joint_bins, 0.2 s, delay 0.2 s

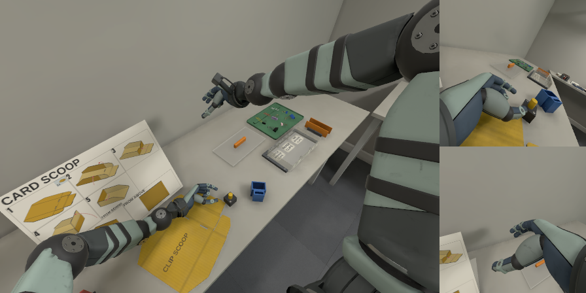R joints 156 19 0 108 -10 3 30, 599 -202 349, 31 64 -70, 90 -44 0, 67, tips 13 -1 105, 20 79 106, 5 79 105, -8 34 55. L joints 73 0 36 61 -45 -1 -3, 479 -173 53, -35 -90 -25, -93 37 -1, 20, tips 13 -17 104, 13 -62 105, 5 -36 63, -8 -34 55. Torso joints 737. Base. Head -24 46. Camera 128 -35 692, 63 -29 -72, -41 -91 0

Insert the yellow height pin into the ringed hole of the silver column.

128 128 128 128 128 128 128 214 128 128 128 128 128 128 128 128 128 128 128 128 125 122 130 125 131 131 128 62 128 128 128 128 128 128 128 128 128 128 128 128 128 128 128 128 128 128
